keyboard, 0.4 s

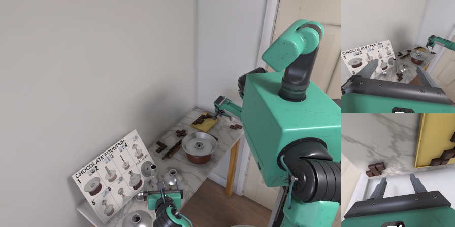R 337 1094 1426, 30 87 40, -80 0 59, 67. L -77 774 611, -14 29 95, 99 11 12, 110. Base. Camera 1163, -3 59 81, 100 5 0

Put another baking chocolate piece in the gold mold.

R> d41 f13 s38 i1 q1 l1
